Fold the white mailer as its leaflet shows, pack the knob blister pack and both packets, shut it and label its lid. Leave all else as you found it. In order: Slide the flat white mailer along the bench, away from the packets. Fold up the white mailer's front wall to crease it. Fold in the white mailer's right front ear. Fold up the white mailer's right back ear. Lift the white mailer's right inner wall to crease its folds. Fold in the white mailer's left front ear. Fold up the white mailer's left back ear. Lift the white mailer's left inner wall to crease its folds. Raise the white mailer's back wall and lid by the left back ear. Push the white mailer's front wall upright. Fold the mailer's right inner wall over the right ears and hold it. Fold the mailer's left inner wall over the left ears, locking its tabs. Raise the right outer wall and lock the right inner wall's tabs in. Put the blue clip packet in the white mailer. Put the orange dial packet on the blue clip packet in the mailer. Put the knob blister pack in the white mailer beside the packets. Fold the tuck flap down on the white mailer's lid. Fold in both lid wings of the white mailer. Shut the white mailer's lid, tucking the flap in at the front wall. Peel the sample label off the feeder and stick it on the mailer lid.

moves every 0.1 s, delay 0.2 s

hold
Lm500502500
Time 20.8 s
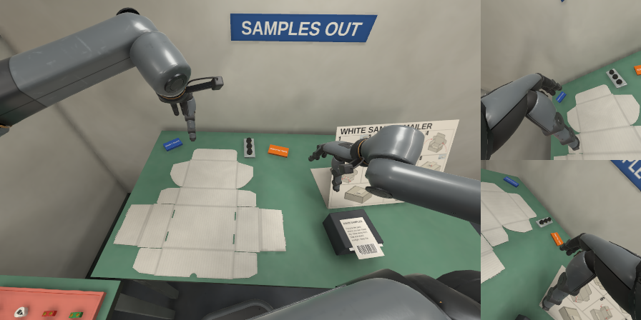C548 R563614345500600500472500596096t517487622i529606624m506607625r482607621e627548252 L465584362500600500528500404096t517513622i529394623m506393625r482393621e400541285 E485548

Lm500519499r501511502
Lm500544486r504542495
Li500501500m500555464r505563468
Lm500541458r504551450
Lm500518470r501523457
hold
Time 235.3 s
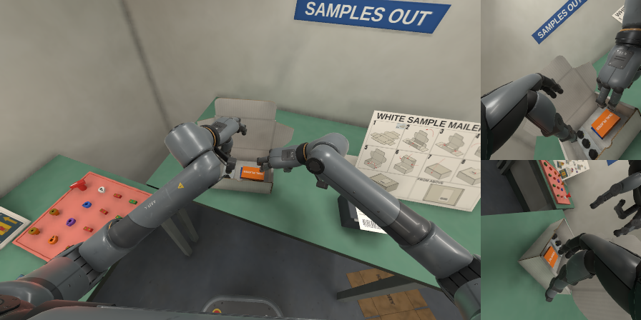C550 R531638358498591541401494508074t517502625i528592625m506593624r487540567e604602265 L496600359514593532462536415077t517500624i528408625m506406625r487460567e418611277 E503550

R500517499t500502498i499489500m500488500 L505448512502494500500t500489500i499511500m500512500
R500508500t500507499i499488500m500488500 L509463525504490499500t500490500i499510500m500511500
Rt500510500i499488500m500489500 L513480539506485498500t500491500i500505500m500505500
Rt500511500i500495500m500495500 L517498548507481498500t500501500e525487522
Rt500511500i500495500m500496500 L516513543507484498500t500496499i500504499m500504499r500500499e518493512
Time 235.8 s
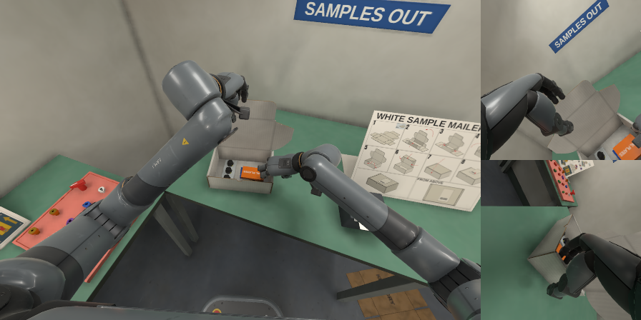C550 R531645359498591541401494508048t517510624i526575625m506574625r487540567e603604264 L499576370510591540476541412045t517485624i526424625m506424625r487460567e430601296 E503550

Rt500510500 L510524530506491499500t500497500i500501500m500502500r500501500
Rt500501500i500497500m500497500 L503529519505497499500t500497500i500502500m500502500r500501500
Rt500501500i500499500m500499500 L500531515t501492499i500503499m500503499r500500498
Rt500501500i500499500 L500523511502500500500t500499500i500499500m500499500r500499500
Rt500507499i500498499m500498499r500500499 L501512505i500498500
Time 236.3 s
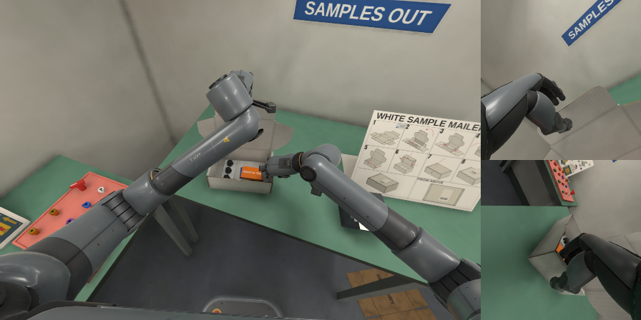C550 R531645359498591541401494508033t517520624i526570625m506569624r487540567e603604264 L504587387505587549491549413038t517481624i526427624m506427624r487460566e434602297 E503550

Rt500503500i500501500m500501500r500501500
Ri500501500r500500501 Lr500500501
Rr500500501
hold
hold
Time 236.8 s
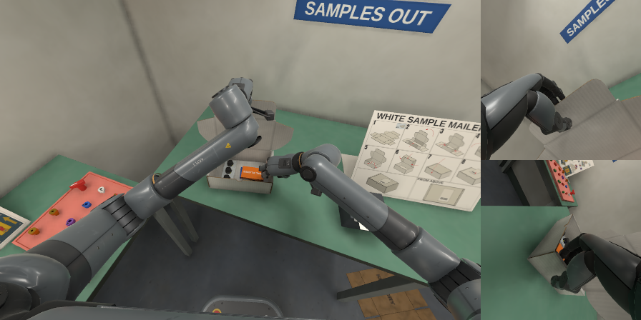C550 R530645359498591541401494508030t517523624i526570624m506570624r487540567e603604264 L504590388505587550490550414040t517481624i526425624m506425625r487459567e434602296 E503550

R499500500
L499500500
hold
hold
hold
Rt500506500i500496500m500495500 L500501500507500499500t500494500i500504500m500505500
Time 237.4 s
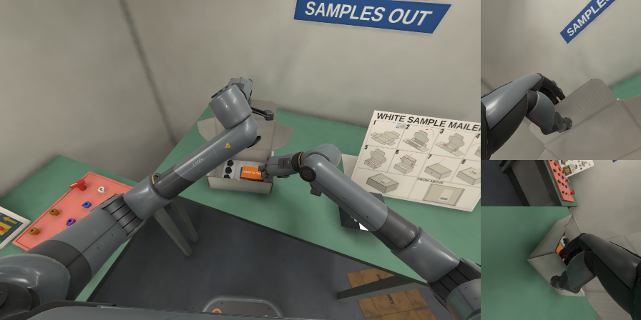C550 R530645359498591541401494508030t517523624i526570624m506570624r487540567e603604264 L504590388505587550490550414040t517481624i526425624m506425625r487459567e434602296 E503550

L500504499514500498500
Rt500506500i500496500m500495500 L499506499517500498500i500504500m500505500
Rt500505500i500496500m500495500 L499505499517500498500t500495500i500504500m500505500
Rt500505500i500496500m500495500 L500505498517500498500t500496500i500504500m500505500e491510485
R500500500t500505500i500496500m500495500 L500505496518500498500t500496500i500504500m500505500e491509485
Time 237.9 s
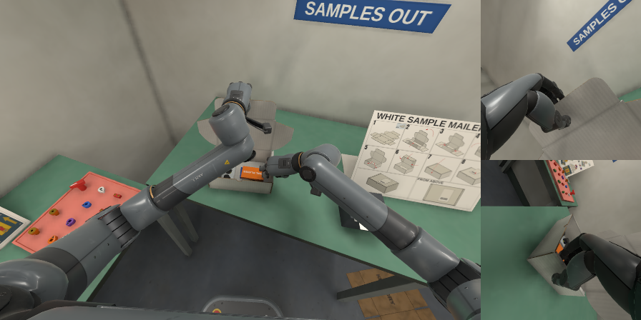C550 R530645359498591541401494508018t517530624i525565625m506564625r487540567e603604265 L503591388507573568492568427028t517475624i526430624m506431625r487459567e430607290 E503550

Rt500505500i500495500m500495500 L499504494519500498500t500496500i500504500m500505500e492509484
Rt500505500i500495500m500500499 L499504492519500497500t500495500i500504500m500505500e493508485
Rt500505500i500495500m500501500 L498504492518500497500t500495500i500505500m500505500
Rt500502499i500499499m500498499 L499505491517500498500t500500499i500499500m500505500
Rt501510496i500495498m500493498r500500498 L499506490517500498500t500494498i500503499m500502499
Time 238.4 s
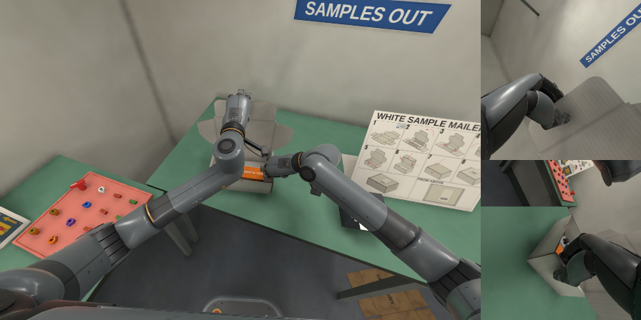C550 R530645359498591541401494508008t517536624i525560625m506561625r487540567e603604265 L503592385510546588495589454017t517469624i525434625m506438625r487459567e426611282 E503550

Rt502519492i499490496m500489496r500500497 L498508489516500498500t502484495i499509497m500506496r500500497
Rt503525489i499486495m500487494r500500497 L498509489516500498500t503476492i499514496m500511494
Rr500500497 L498511488516499499500t503476491i499515495m500512494r500500497
Rr500500497 L498514488515499499500r500500497
Rr500500497 L498517488514500498500t503484493i499513496m500512494r500500497
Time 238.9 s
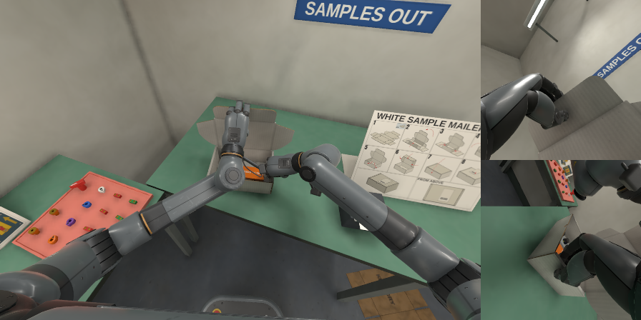C550 R530645359498591542401494508004t516538623i525559624m506559624r487540564e603604265 L503595379511518598498598482007t517461622i525436624m506440624r487459564e422611281 E503550

Rr500500497 L498521489511500499500t502488495m500513494r500500497
L499524490508500499500r500500497
Rr500501497 L499525495m500513494
L500522500t502489496r500499497
L500514502500499500500t502488495
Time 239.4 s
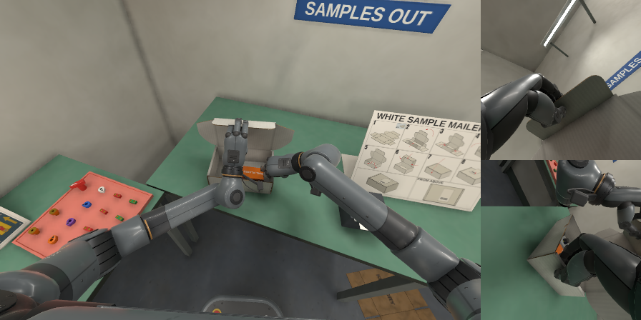C550 R530645359498591542401494508004t516538623i525559624m506559624r487541559e603604265 L502605373512500599500600500000t517457620i525442622m506443623r487459559e423612280 E503550

Rt504523490r500501498 Li500506498m500511495
Lt503486494r500499499
hold
Lt502489496i500504499m500508497
L500505502498500500500t500496499i500501500m500503499
L500509503497500500500t500501500i500499500m500499500r500501501
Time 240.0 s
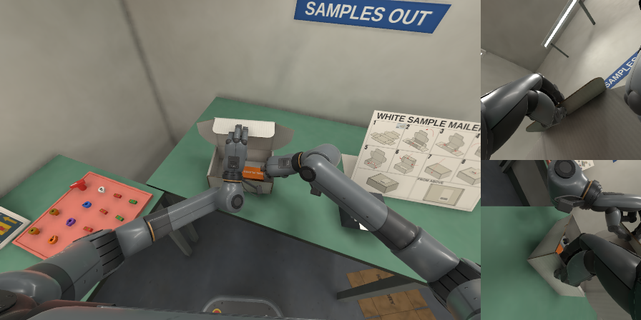C550 R530645359498591541401494508004t516538623i525559624m506559624r487542556e603604265 L502608373511500599500600500000t517458621i524443622m506444623r486458557e424612280 E503550

L500511504497499500500t500501500i500499500
L500511504496499500500t500502500i500499500m500499500
L500513504494500501500t500502499i500499499m500499499
L500516505492500501500t500509500i501495500m500495499r500500501
L501518509489499501500t500513502i501490501m500494500r500501505
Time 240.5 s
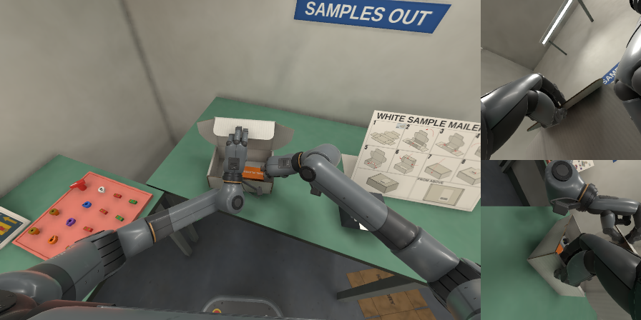C550 R530645359498591541401494508004t516538623i525559624m506559624r486542556e603604265 L502613374511504599500600496005t517460621i525439623m506439624r487459558e425613280 E503550

L501519511487499501500t500513503i501489502m500495500r500501505
L500512508491500501500t500508502i501490501r500501506
L499505504i500497500r500500504
Li500502500m500504499r500500503
L499501502i499505500m500505499r500500502
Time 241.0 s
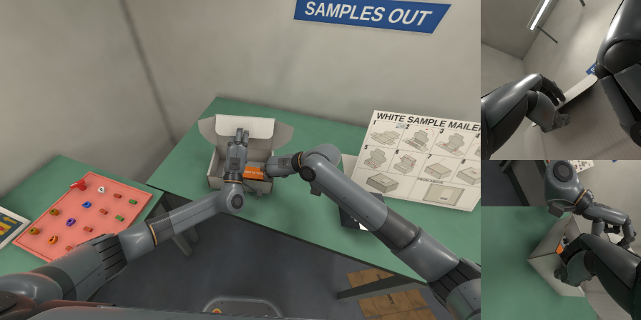C550 R530645359498591542401494508004t516538623i525559624m506559624r486542556e603604265 L503620377511520597498598480033t517475624i526425625m506426625r487460564e425614279 E503550

Rt503518493i499490497m500491496r500501500 L499499500i500505500m500506499
Rt501506498i500497499m500497499r500501500 L498489488502499500500m500507499
Rt500499500i500501500m500501500r500499500 L496477476504499499500m500507499
Rt500499500i500501500m500501500r500499500 L495466473503499499500
Rt500499500i500502500m500502500 L492462475
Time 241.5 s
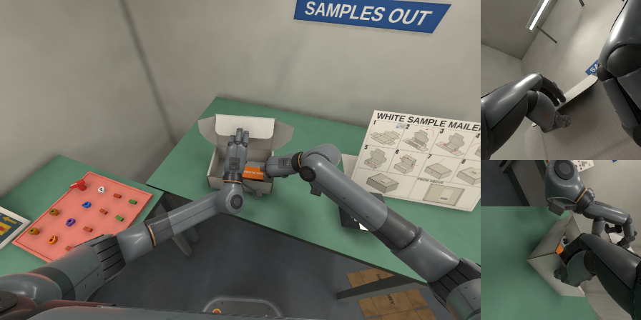C550 R530645358498591541401494508005t516537623i525559625m506559625r486543556e603604264 L502617374511518598497598482029t516476624i526431624m506430625r487460567e422614276 E503550

Rt500498500i500502500m500502500 L481469482
Rt500493500i501505500m500505500r500500502 L467481489499500500500m500498500
Rt500489500i501509500m500509500r500499505 L455492494
Ri501507500m500506500r500500506 L449498498
Ri500503500r500499506 L451501500499500499500
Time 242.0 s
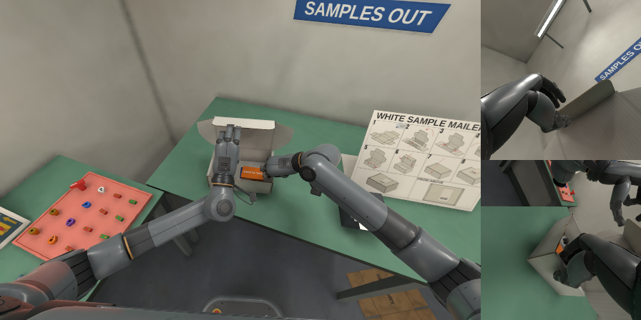C550 R530645359498591541401494508016t516532623i525564625m506564625r487542557e602604264 L492603363511518598498598482027t516476624i526431624m506433624r487460567e407610267 E503550

R500496500r500499505 L457500501497500499500
R501480500499501501500r500499504 L465499503493501499500
R502465501499503502500 L473498505490502498500
R504468503497508504500 L481498507488503497500e483481495
R506479504495512507500 L487497508486503496500e486483498
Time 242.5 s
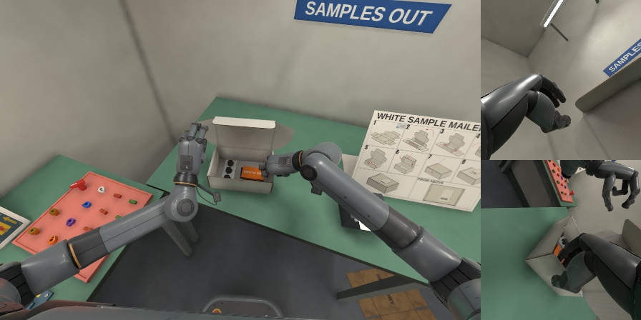C550 R530639359497591541401493510028t516525623i526569625m506569625r487540566e604602265 L469603364513526596499597474028t516475624i526431624m506432624r487460567e391599259 E503550

R507486504495514509500 L492496509483503496500
R508487505495515509500 L494496510482504496500
R508487505494516509500 L494496509483504496500
R508487504495515509500 L493496509483504496500
R507487504495515509500 L493496510482504496500
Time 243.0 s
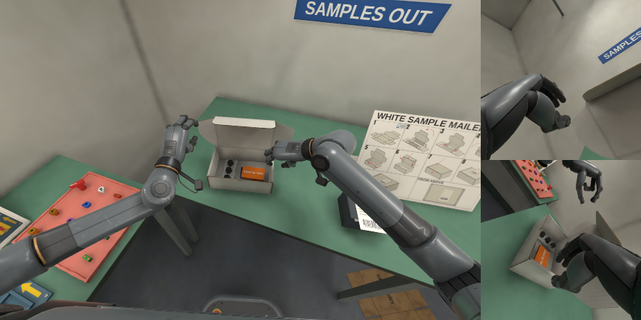C550 R533629361493594534408481534028t516525623i526569625m506569625r487540566e604603263 L463602368522551583503585447028t516475624i526431624m506432624r487460567e385590259 E503550

R507488505495515508500 L494496510483504496500e489471512
R508487505494515509500 L495497511483504496500e489466514
R508487504494516509500 L494498511482504496500
R508487504495516509500 L494498510482505496500
R508488504495515509500 L494497510482505496500
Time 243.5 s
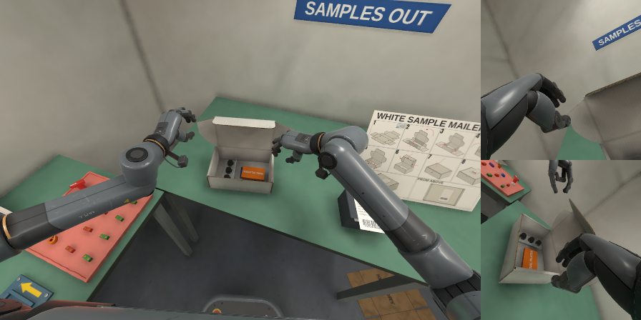C550 R538622363486595526425472560028t516525623i526569625m506569625r487540566e602606260 L460601373533572561504563423028t516475624i526431624m506432624r487460567e380575265 E503550

R508487504495515509500 L494496511482504496500
R508488504495515508500 L494497511482504496500
R507488504494515508500 L494498511482504496500
R507487504494515509500 L494499512483503496500
R507487504495515509500 L499501518486503497500
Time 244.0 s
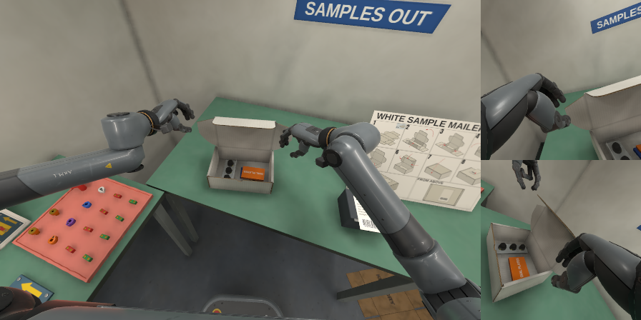C550 R541615365477595522451469582028t516525623i526569625m506569625r487540566e598610258 L457601378543585531500534406028t516475624i526431624m506432624r487460567e379555273 E503550

R508487504495515509500e488508502 L506504524489502497500
R508488505495515509500 L515511527494501499500
R508488505495515508500 L520518527498500500500
R508487504494515508500 L520524519
R507487503494515509500 L516527509
